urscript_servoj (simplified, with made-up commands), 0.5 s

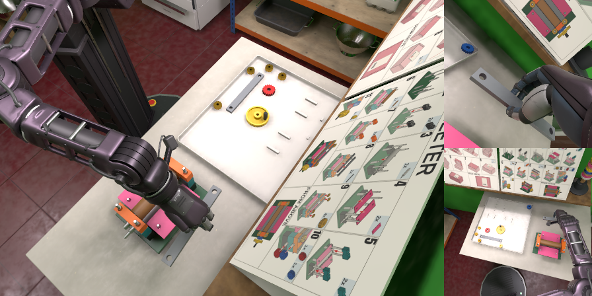R joints 83 98 -93 86 80 -45 20, 392 -592 180, 0 0 -100, 90 -44 0, 17, tips 12 25 104, 20 54 105, 5 55 105, -8 35 47, -18 34 43. Torso joints 674. Base. Camera 495 -759 802, -10 47 -88, 99 13 -4
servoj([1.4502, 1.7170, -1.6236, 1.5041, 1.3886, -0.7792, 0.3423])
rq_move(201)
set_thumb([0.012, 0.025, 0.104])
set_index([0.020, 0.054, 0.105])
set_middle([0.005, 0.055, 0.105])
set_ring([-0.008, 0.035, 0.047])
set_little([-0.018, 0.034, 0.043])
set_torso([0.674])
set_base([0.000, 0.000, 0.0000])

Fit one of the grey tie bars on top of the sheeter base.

servoj([1.4489, 1.7102, -1.6275, 1.4887, 1.4005, -0.7738, 0.3298])
rq_move(247)
set_thumb([0.015, 0.040, 0.099])
set_index([0.019, 0.046, 0.102])
set_middle([0.005, 0.048, 0.103])
set_base([-0.037, 0.083, -0.0732])
